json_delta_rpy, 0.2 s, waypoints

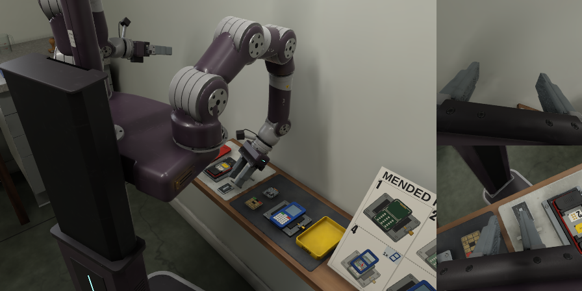R 282 -169 58, -53 36 -77, 56 83 0, 34. L 461 255 350, 90 -33 -29, -25 -93 26, 94. Base. Camera -519 -596 821, 70 43 -57, 52 -85 0

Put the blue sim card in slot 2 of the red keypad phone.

{"right": {"position": {"x": 7.0, "y": -10.6, "z": 2.0}, "rotation": {"roll": 0.5, "pitch": 0.4, "yaw": -14.5}}, "left": {"position": {"x": -0.1, "y": -0.2, "z": 0.0}, "rotation": {"roll": 0.0, "pitch": 0.0, "yaw": 0.1}}, "base": {"forward": 0.0, "left": -0.1, "turn_left": 0.0}}
